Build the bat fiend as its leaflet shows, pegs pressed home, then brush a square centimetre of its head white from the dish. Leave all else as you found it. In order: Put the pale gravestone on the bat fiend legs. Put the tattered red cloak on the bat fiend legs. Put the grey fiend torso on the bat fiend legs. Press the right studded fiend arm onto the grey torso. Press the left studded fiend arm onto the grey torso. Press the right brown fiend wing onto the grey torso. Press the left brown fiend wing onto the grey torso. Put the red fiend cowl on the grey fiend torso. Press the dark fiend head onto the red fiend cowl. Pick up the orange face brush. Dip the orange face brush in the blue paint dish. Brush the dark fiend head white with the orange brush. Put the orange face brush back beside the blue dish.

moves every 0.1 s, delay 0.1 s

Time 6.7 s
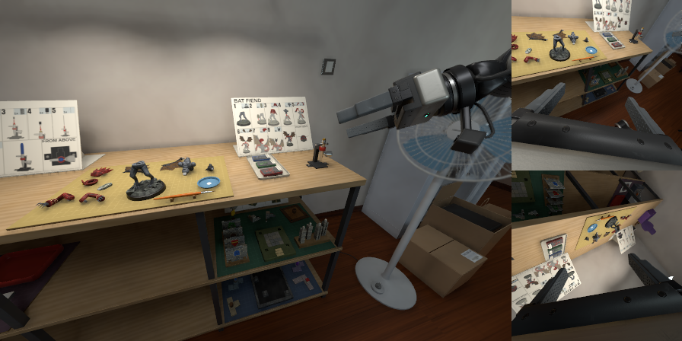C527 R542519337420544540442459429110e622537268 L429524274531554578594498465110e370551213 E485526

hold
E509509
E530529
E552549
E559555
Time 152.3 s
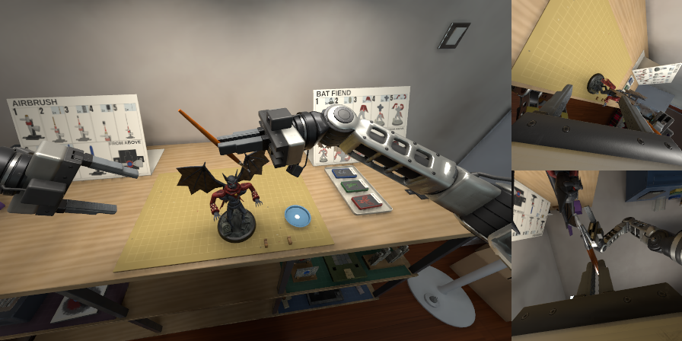C541 R480538313402504479521514403007e593556289 L431566311559571539560429538086e371553228 E500540

R488510502
R497510501
R499506500
R499502500
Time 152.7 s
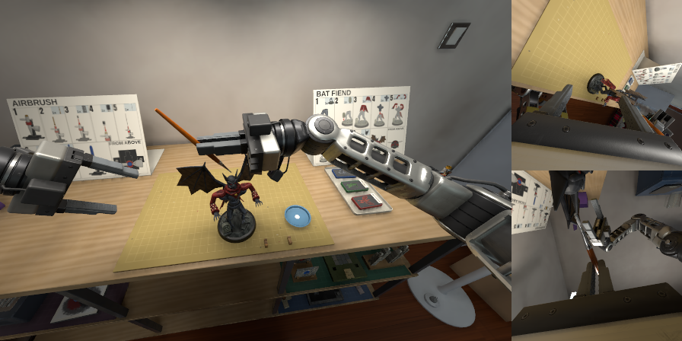C541 R473540313401500483516518403007e589559291 L431566311559571539560429538086e371553228 E500540

hold
hold
hold
R503502500499500503500
R506503501498500505500
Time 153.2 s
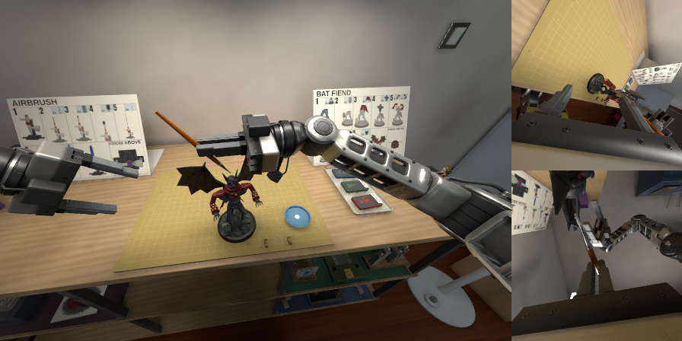C541 R473540313401501483516518403007e589559291 L431566311559571539560429538086e371553228 E500540

R507503501497500506500
R507503501497500506500
R504504501498500504500
R501505500
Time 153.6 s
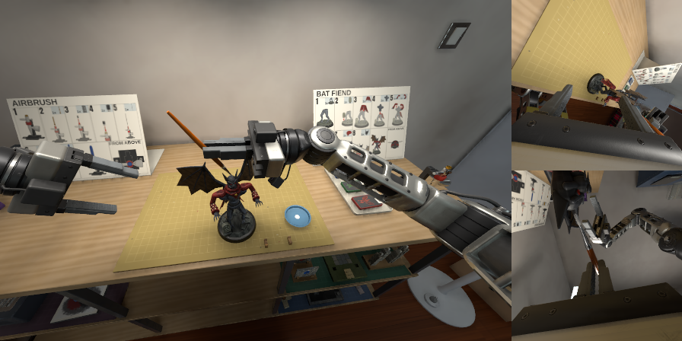C541 R475542314402492484515515402007e589566287 L431566311559571539560429538086e371553228 E500540

hold
hold
R499500500
R499498500
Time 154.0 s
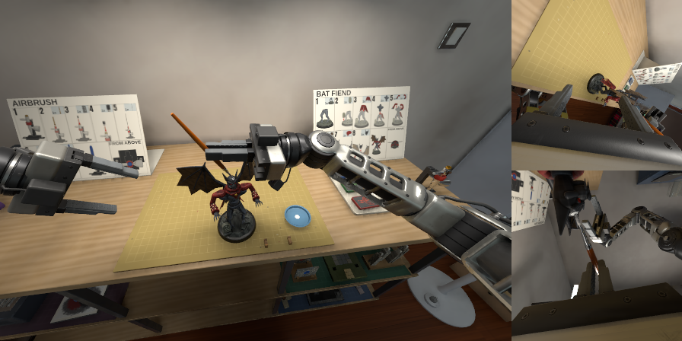C541 R476543314402491484515515402007e589567286 L431566311559571539560429538086e371553228 E500540

R498498499
R497499498
R497502499
R498504500
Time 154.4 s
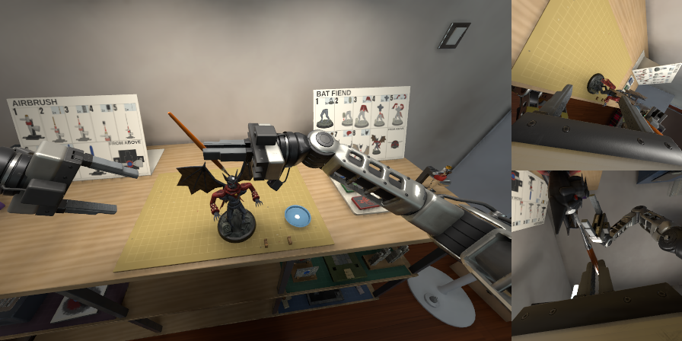C541 R475542313402491484515515402007e588567287 L431566311559571539560429538086e371553228 E500540

hold
hold
R500500500
R500498500
R499497502
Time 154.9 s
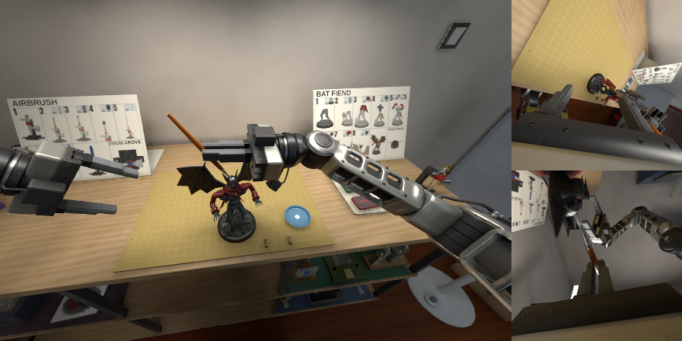C541 R474542313402491484515515402007e588567287 L431566311559571539560429538086e371553228 E500540

R498498503
R499502502
R500504501
R500503500
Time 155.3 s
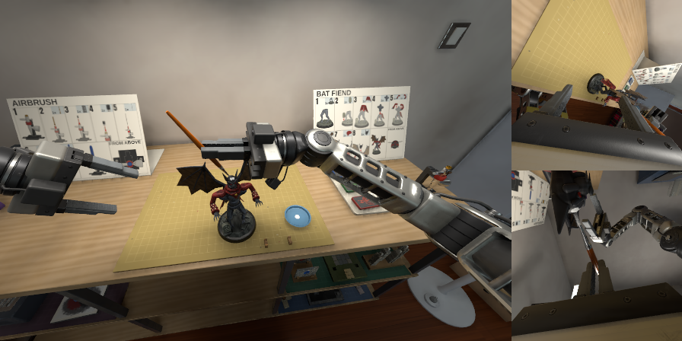C541 R474542314402491484515515402007e587567287 L431566311559571539560429538086e371553228 E500540

hold
R500501501
R500499501
R502498502
R503499502
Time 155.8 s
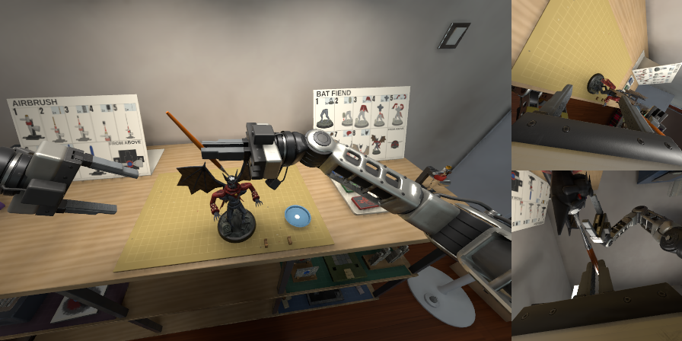C541 R474542314402491484515515402007e587567287 L431566311559571539560429538086e371553228 E500540

R502502501
R501504500
hold
R500503500
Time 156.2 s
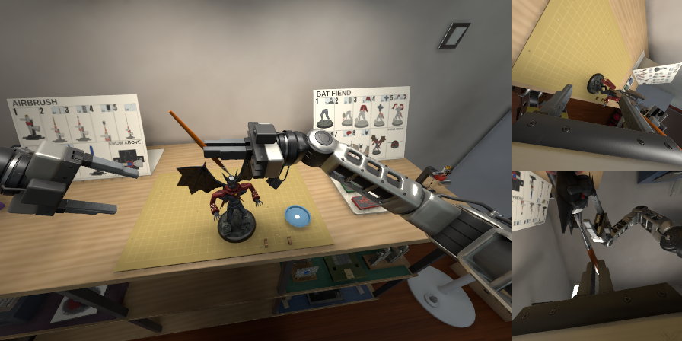C541 R475542315402490484515515402007e588567287 L431566311559571539560429538086e371553228 E500540

R500501500
R500499500
R502499501
R503500501
R502503501
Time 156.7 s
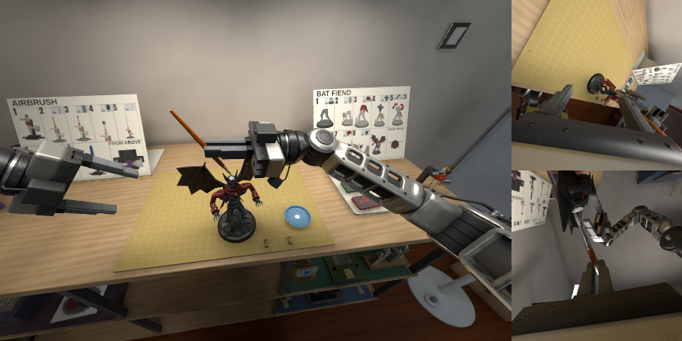C541 R475542315402491484515515402007e588567287 L431566311559571539560429538086e371553228 E500540

R501504500
R500503500e501498500
hold
R499500500
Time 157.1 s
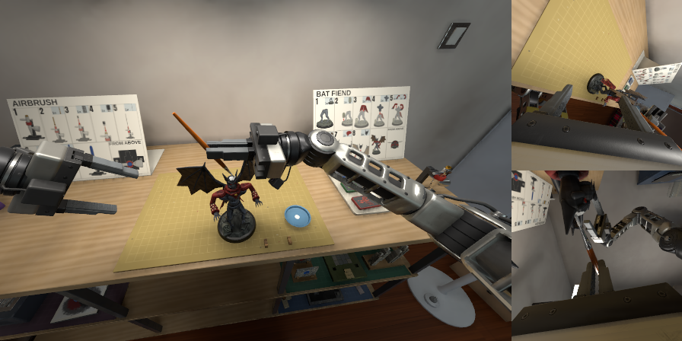C541 R476543315402491484515515402007e588567287 L431566311559571539560429538086e371553228 E500540

R499497500
R498497501
R497498502
R498501502
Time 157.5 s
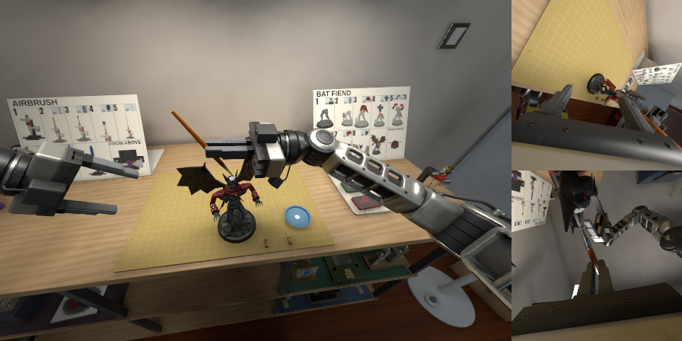C541 R475542315402491484515515402007e588566287 L431566311559571539560429538086e371553228 E500540

R499503501
R500503500
hold
R500500500
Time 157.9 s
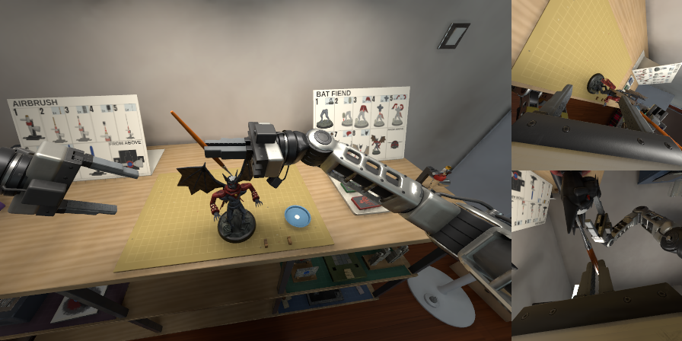C541 R475542316402491484515516402007e588567288 L431566311559571539560429538086e371553228 E500540

R499498500
R498498500
R497499499
R497502499
R499504499
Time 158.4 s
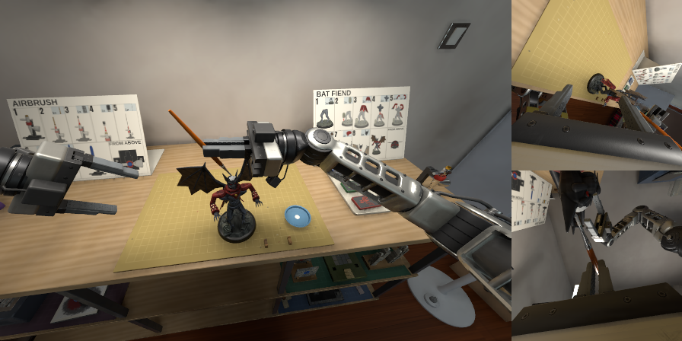C541 R474542315402491484515515402007e587566288 L431566311559571539560429538086e371553228 E500540

hold
hold
R500500501
R500498501
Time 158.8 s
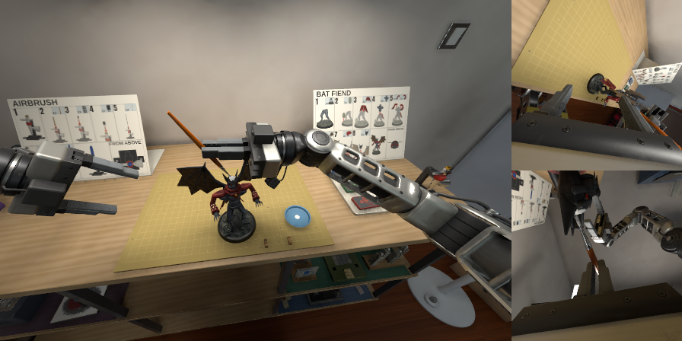C541 R474542315402491484515516402007e587567288 L431566311559571539560429538086e371553228 E500540

R500495500
R501493500
R501495500
R500498500
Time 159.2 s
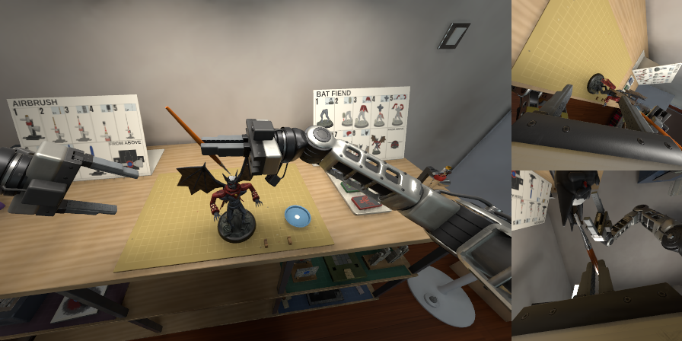C541 R474540315402491484515515402007e587566288 L431566311559571539560429538086e371553228 E500540

hold
hold
R500497500
R500495500
R500496500
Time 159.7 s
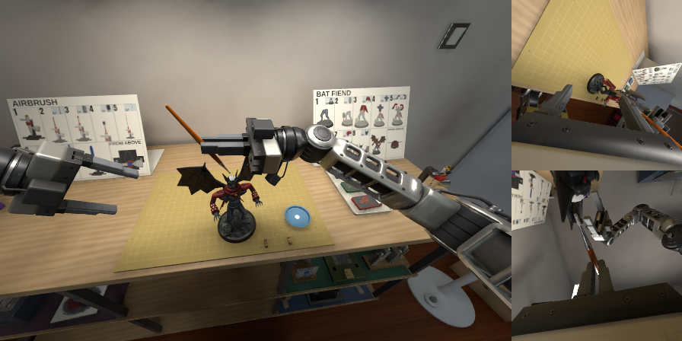C541 R474540315402491484515515402007e587565289 L431566311559571539560429538086e371553228 E500540

R500498500
hold
hold
hold
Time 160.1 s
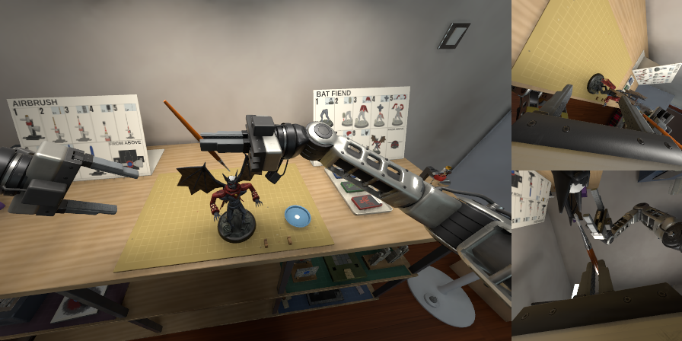C541 R474539315402491484515515402007e587565289 L431566311559571539560429538086e371553228 E500540

R504496499499500496500
R511494498499501491500
R523505495499501484500
R535521493499501479500
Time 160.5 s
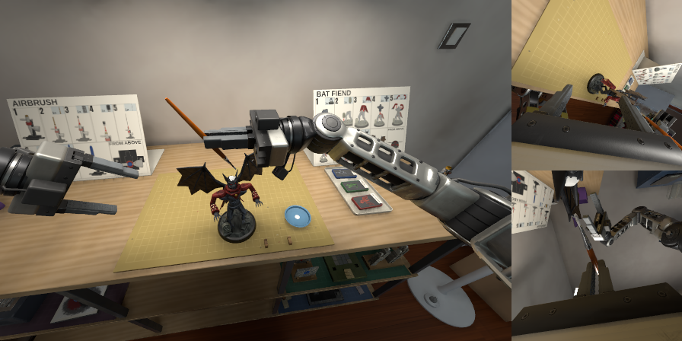C541 R477537315401500485515513402007e590560290 L431566311559571539560429538086e371553228 E500540

R541534492499502478500
R541543492499502477500
R538550492500501477500e526481480
R535553492500501477500
